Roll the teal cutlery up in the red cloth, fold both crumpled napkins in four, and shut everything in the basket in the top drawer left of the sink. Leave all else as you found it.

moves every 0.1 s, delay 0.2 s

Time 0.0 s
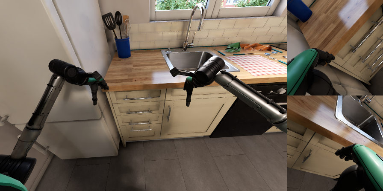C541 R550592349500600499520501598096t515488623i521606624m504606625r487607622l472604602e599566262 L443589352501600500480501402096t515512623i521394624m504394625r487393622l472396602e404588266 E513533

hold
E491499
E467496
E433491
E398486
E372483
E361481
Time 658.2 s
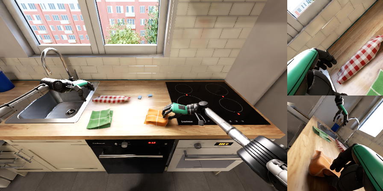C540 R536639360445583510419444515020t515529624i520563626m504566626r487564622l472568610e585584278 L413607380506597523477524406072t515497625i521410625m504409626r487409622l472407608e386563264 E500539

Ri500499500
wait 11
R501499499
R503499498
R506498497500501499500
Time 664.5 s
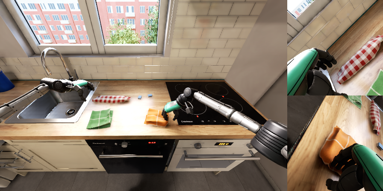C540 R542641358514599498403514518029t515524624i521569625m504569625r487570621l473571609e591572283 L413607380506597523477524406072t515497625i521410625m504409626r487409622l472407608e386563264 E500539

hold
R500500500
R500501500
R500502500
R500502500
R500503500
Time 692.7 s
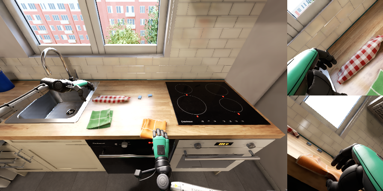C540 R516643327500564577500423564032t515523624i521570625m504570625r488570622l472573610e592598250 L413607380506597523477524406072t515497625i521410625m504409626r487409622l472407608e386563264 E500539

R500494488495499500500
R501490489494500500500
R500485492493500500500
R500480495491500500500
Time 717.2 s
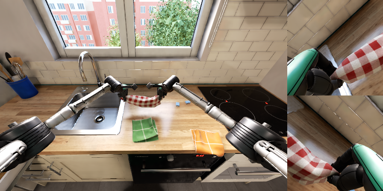C540 R526620386500600507491493599001t516534625i522550626m504549626r488547621l473556608e578575288 L469619385501600507491507401002t515465625i519448626m505449627r487453621l473451609e419573286 E500539

B499505500
B499506500
B499506500
B499506500
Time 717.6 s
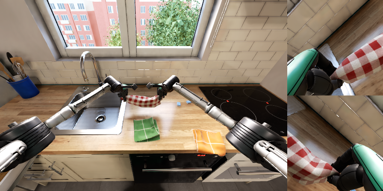C540 R526620386500600507491493599001t516534625i522550626m504549626r488547621l473556608e577575288 L469619385501600507491507401002t515465625i519448626m505449627r487453621l473451609e419573286 E500539

B499505500
B499505500
B499505500
B499505500
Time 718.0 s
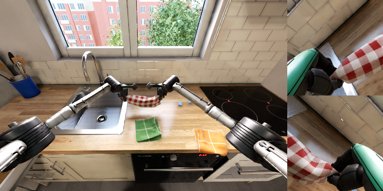C540 R526620386500600507491493599001t516534625i522550626m504549626r488547621l473556608e578575288 L469619385501600507491507401002t515465625i519448626m505449627r487453621l473451609e419573286 E500539

B499505500
B499504500
B500504500
B500504500
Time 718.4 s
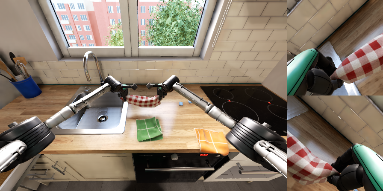C540 R526620386500600507491493599001t516534625i522550626m504549626r488547621l473556608e577575288 L469619385501600507491507401002t515465625i519448626m505449627r487453621l473451609e419573286 E500539

B500504500
B499503500
B499503500
hold
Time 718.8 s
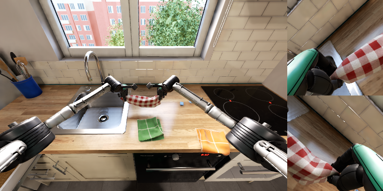C540 R526620386500600507491493599001t516534625i522550626m504549626r488547621l473556608e577575288 L469619385501600507491507401002t515465625i519448626m505449627r487453621l473451609e419573286 E500539

B500502500
hold
B500502500
hold
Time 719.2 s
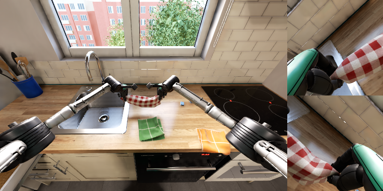C540 R526620386500600507491493599001t516534625i522550626m504549626r488547621l473556608e577575288 L469619385501600507491507401002t515465625i519448626m505449627r487453621l473451609e419573287 E500539

hold
B499501500
B499505500
B498510500
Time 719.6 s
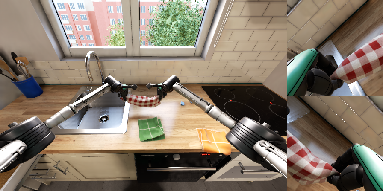C540 R526620386500600507491493599001t516534625i522550626m504549626r488547621l473556608e577575288 L469619385501600507491507401002t515465625i519448626m505449627r487453621l473451609e419573286 E500539

B498512500
hold
hold
B500501500
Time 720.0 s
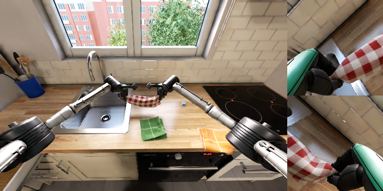C540 R526620386500600507491493599001t516534625i522550626m504549626r488547621l473556608e578575288 L469619385501600507491507401002t515465625i519448626m505449627r487453621l473451609e419573286 E500539

B500503500
B499504500
B499505500
B499506500
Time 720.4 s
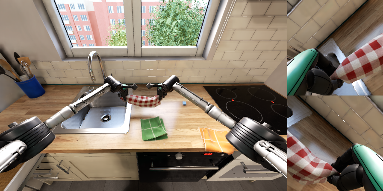C540 R526620386499600507492493599001t516534625i522550626m504549626r488547621l473556608e576575288 L469619385501600507491507401002t515465625i519448626m505449627r487453621l473451609e417573286 E500539

B499507500
B498507500
B498508500
B499509500
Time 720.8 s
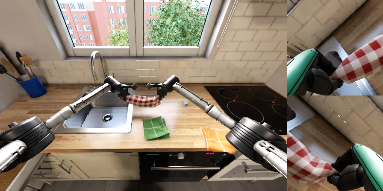C540 R526620386500600507491493599001t516534625i522550626m504549626r488547621l473556608e578575288 L469619385501600507491507401002t515465625i519448626m505449627r487453621l473451609e420573286 E500539

B499510500
B498510500
B498511500
B498511500
